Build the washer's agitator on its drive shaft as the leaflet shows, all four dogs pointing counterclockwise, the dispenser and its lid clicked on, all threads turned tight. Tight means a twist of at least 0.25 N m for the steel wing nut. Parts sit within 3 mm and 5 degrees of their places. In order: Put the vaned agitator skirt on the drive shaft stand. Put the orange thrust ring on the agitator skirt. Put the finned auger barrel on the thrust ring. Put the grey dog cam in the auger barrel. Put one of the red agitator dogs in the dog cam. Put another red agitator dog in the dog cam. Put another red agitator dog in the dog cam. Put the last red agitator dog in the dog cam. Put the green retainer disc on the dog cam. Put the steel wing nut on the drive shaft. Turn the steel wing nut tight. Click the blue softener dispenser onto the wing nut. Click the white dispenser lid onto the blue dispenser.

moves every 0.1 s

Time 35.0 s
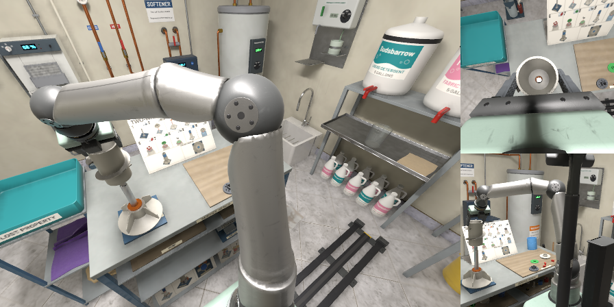C540 R403588360474583549588500547080e505531309

R500523499
R500525500
R500531500
R500537500e494506511
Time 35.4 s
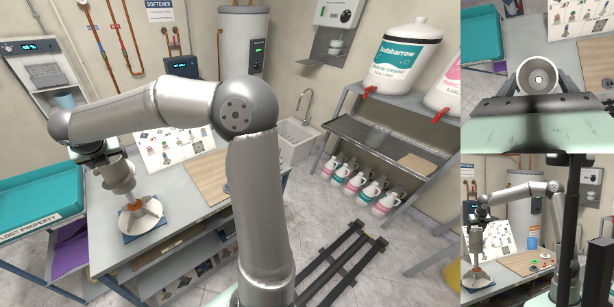C540 R403602360474583549588500547080e504532311

R500539500e493508512
R501539500e491508511
R500539499e489508511
R500538499e488508512
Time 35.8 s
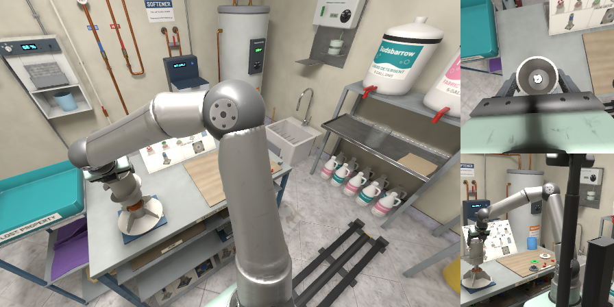C540 R402620360474583549588500547080e500535317

R500527500e491507509
R501515500500500500518
R501506499
hold
